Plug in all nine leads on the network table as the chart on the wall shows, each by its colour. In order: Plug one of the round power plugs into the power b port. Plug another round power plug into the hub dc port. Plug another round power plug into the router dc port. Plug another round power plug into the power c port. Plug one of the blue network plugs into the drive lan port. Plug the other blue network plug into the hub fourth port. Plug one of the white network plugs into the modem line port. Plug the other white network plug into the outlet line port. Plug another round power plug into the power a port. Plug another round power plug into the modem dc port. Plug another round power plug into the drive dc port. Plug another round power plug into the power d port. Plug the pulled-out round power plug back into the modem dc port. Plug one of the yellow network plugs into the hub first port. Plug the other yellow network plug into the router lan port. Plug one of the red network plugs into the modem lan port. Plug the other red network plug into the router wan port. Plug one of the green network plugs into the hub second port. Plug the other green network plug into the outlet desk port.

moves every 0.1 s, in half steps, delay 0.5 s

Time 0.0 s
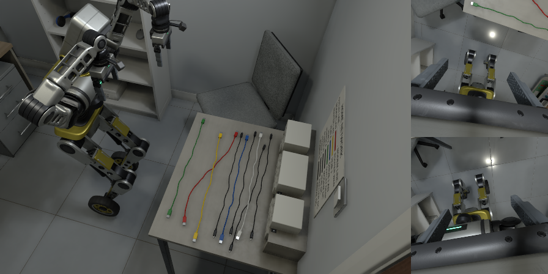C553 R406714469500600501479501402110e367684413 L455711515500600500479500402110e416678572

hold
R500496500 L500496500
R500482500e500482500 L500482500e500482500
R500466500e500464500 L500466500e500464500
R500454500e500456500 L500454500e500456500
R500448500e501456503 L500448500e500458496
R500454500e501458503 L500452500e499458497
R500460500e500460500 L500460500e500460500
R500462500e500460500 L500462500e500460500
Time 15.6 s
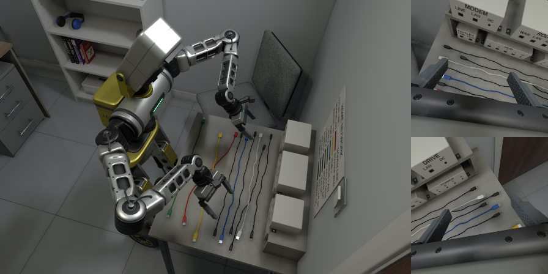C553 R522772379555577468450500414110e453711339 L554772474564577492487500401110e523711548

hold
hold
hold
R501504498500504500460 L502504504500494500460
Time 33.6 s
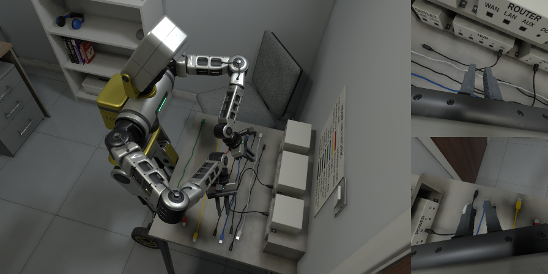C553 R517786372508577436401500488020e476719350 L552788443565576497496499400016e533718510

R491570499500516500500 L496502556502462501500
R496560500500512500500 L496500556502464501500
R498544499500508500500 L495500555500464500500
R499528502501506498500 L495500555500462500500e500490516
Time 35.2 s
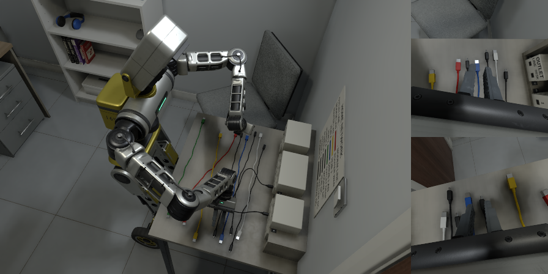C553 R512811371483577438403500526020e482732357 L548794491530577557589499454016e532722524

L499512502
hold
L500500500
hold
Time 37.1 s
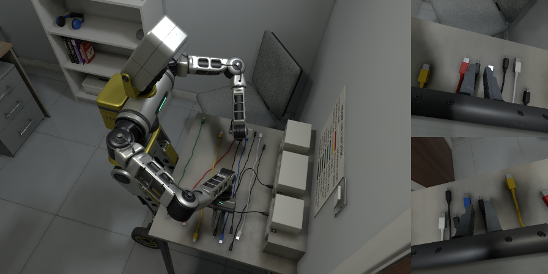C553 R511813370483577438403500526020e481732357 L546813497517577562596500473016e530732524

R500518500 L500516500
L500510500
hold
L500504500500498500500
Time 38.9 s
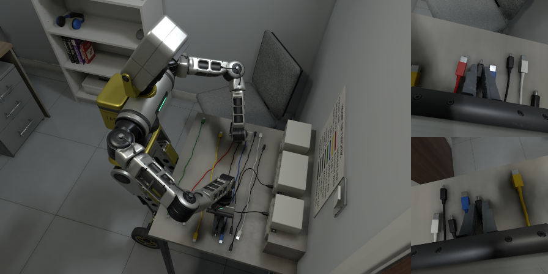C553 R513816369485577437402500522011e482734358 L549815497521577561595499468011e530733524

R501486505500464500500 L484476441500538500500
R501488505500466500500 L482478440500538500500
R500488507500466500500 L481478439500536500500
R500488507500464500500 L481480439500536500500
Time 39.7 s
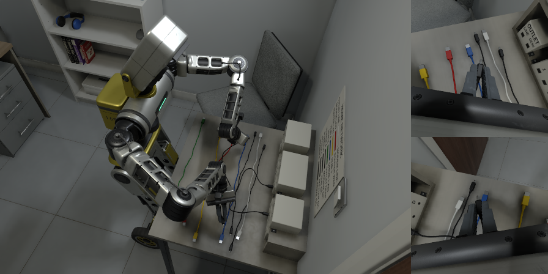C553 R517800373517577438404500473011e478721352 L545796474549576542566500425011e533722513

R499488509500464500500 L479478438500536500500
R499488509500466500500 L482480438500538500500
R504492509500466500500e468494476 L491480434500538500500
R510494511500464500500e465506477 L503482429500536500500
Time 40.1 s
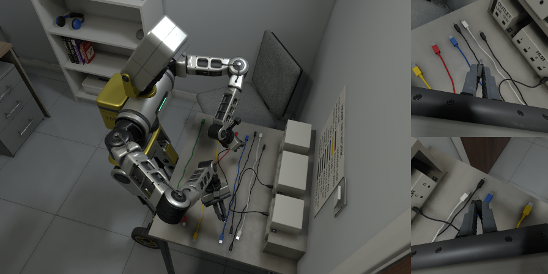C553 R517797375533577445415500448011e474717348 L541792460559576527541500409011e532718506

R524504510500464500500e476508486 L522486420500536500500
R542518511500464500500e486512489 L543490414498536499500
R564532510502466501500e502526501 L559496414498534499500
R580542511502468501500 L566498418500530500500
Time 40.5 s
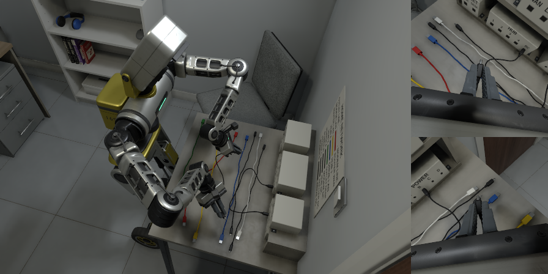C553 R518795377547577456432500427011e468715344 L537787446564576509514500401011e532715499

R584546511500472500500 L563502430500524500500
R583546510501476498500e532532524 L558504446498518499500
R571538506501482498500e522534518 L554504460498510499500
R558532500500488500500e520526517 L551506470499504502500
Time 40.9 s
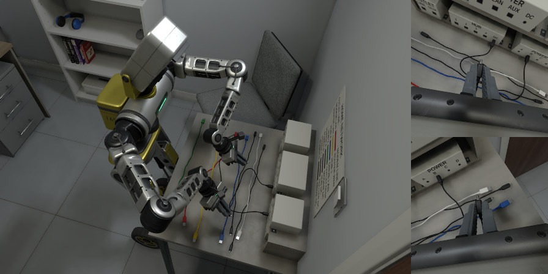C553 R527798379556577470454500411011e465718342 L546785428565576492487500401011e530713495

R553528497 L541506478
R548524494500498500500 L530504485
R538518495 L516502493
R526512495
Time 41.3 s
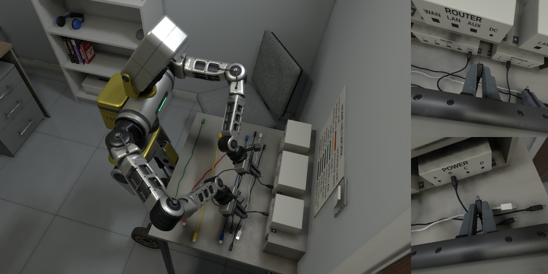C553 R544808381561577481471500404011e472724347 L559785415563576483474500403011e529714490

R514506499
hold
hold
hold
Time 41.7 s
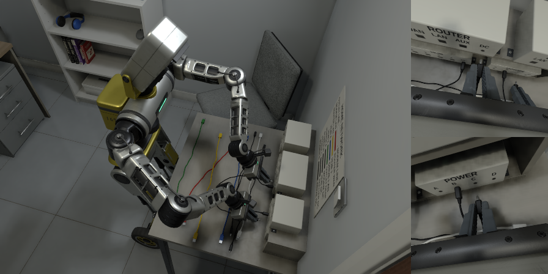C553 R554813380561577483473500404011e477728351 L565786412562576483473500404011e529717488

R505500496
R511502493
R515502495
R512500496
R509498496
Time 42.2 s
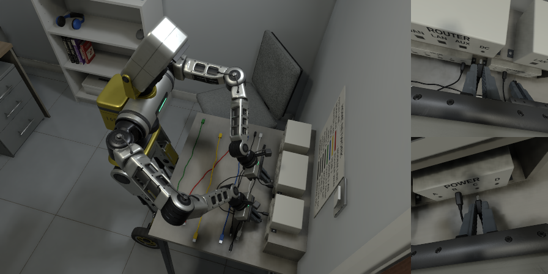C553 R556814379562577483473500404011e478728352 L565786412563576483473500404011e529717488

R509500496
R510500499
R510500499501500498500
R511498497
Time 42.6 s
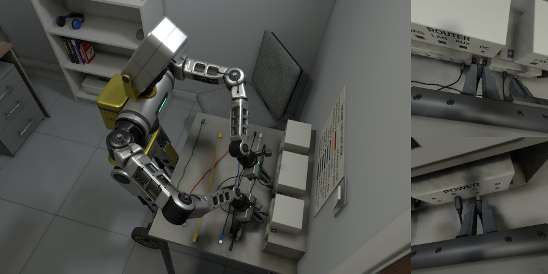C553 R559814378561577483473500404011e479729353 L565786412563576483474500404011e529717488

R515498495499500497500
R519498495
R518500494498500496500
R520500494
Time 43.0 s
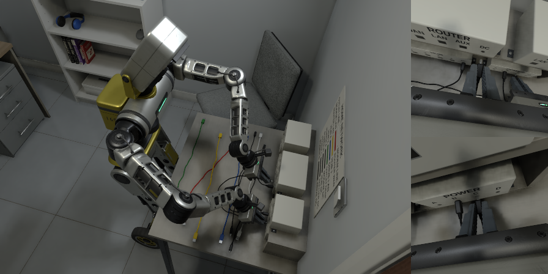C553 R560814378561577483473500404011e479729354 L565786412563576483474500404011e529717488

R520500494
R520500494
R523500493
hold
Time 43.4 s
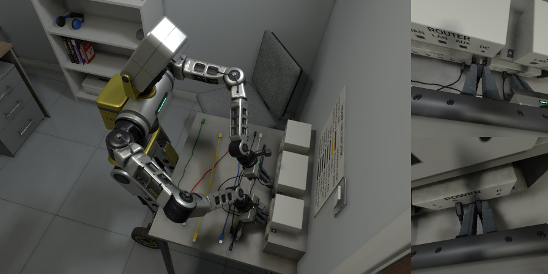C553 R561814378562577483473500404011e480729355 L565786412563576483474500404011e529717488

R523500493500500496500
hold
hold
R518500494499500497500
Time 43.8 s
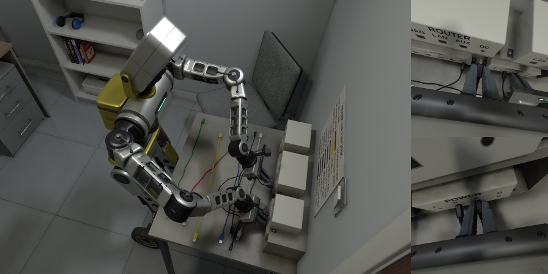C553 R562814377562577483473500404011e480729355 L565786412563576483473500404011e529717488

R509500496
R503500499500500500500
R497500501 L501500498
R496500502
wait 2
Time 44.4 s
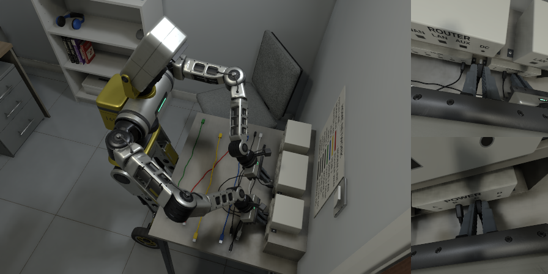C553 R562814377562577483474500404011e480729355 L565786412563576483474500404011e529717488

R500500500
hold
hold
hold
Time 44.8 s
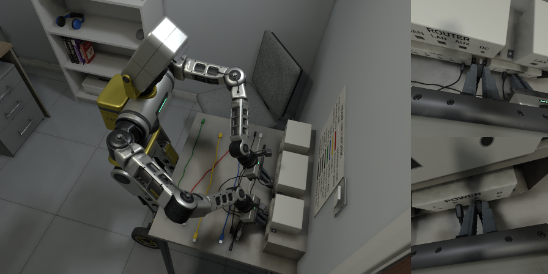C553 R562814377562577483473500404011e480729354 L565786412563576483474500404011e529717488

R498500499500500500510
R498500499500500500509
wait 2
R496496502 L503500499
R482490506 L508498498
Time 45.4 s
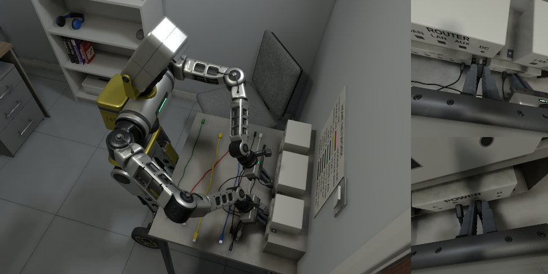C553 R562814377562577483473500404021e480729354 L565786412563576483474500404011e529717488

R468480506500502500500 L512498496
R455468508502504501500 L515500495
R448454508500506500500 L512500496
R442438507500514500500 L511498497
